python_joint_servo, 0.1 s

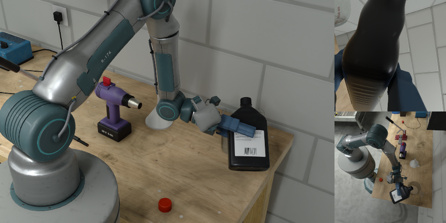R joints 39 55 117 -112 76 -67, 316 -520 1063, -26 -95 -18, -53 -2 85, 62. Torso joints 348. Camera -729 -310 1846, 82 3 -57, 4 -100 1
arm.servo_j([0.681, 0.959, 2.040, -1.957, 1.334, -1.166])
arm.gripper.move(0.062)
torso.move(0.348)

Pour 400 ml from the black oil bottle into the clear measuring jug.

arm.servo_j([0.678, 0.963, 2.038, -1.951, 1.346, -1.187])
arm.gripper.move(0.047)
